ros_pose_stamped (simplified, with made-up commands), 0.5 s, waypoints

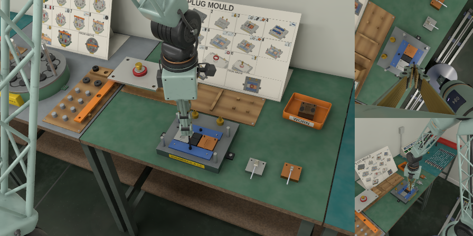R 552 -114 913, 0 0 -100, -92 -38 0, 3. Base. Camera -55 -458 1672, 60 36 -72, 44 -90 -9
pose: {position: {x: 0.5522, y: -0.1142, z: 0.9132}, orientation: {x: -0.832, y: 0.555, z: 0.002, w: 0.001}}
gripper: {position: 0.0034}
base: {forward: 0.0000, left: 0.0000, turn_left: 0.000}

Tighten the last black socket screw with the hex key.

pose: {position: {x: 0.5516, y: -0.1144, z: 0.9062}, orientation: {x: -0.868, y: 0.497, z: 0.002, w: 0.001}}
gripper: {position: 0.0000}
base: {forward: 0.0000, left: -0.0002, turn_left: 0.000}
